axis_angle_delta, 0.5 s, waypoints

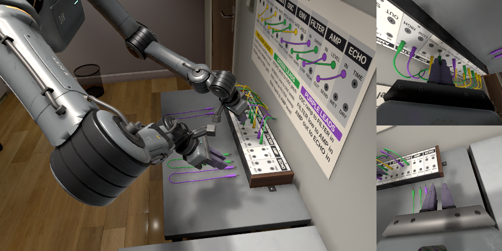R 449 -186 134, 71 7 -70, 2 -100 -8, 16. L 570 47 107, 41 25 -88, -50 87 1, 5. Base. Camera 337 -734 729, 3 78 -63, 100 -8 -5

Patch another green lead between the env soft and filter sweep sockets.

right position: -0.3 1.5 -1.5; rotation: -0.49 -0.68 0.55 9.1
left position: 0.0 -0.1 -0.1; rotation: -0.62 0.05 -0.78 0.1; gripper: 0.0
base: 0.0 0.0 0.0
